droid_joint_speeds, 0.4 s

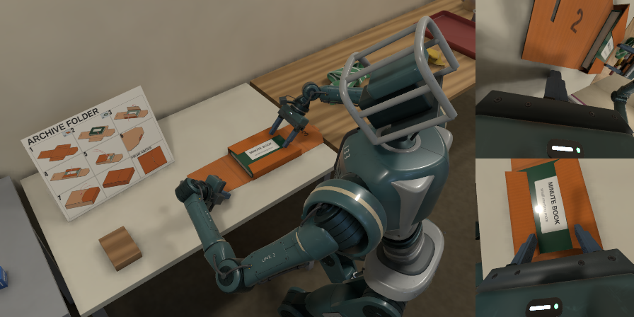R joints 32 56 -38 102 -92 63 -44, 475 -217 42, 24 59 -77, 93 -35 1, 74. L joints 39 30 -39 82 -93 82 21, 481 102 15, -10 -70 -71, -9 -70 71, 0. Torso joints 340. Base. Camera -117 800 1098, 44 -56 -70, -81 -59 -3

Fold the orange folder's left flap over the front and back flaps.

[0.00, 0.00, 0.00, 0.00, 0.00, 0.00, 0.00, 0.32, 0.08, -0.07, -0.02, -0.14, -0.02, 0.00, -0.06, 1.00, 0.000, 0.000, 0.000, 0.000]
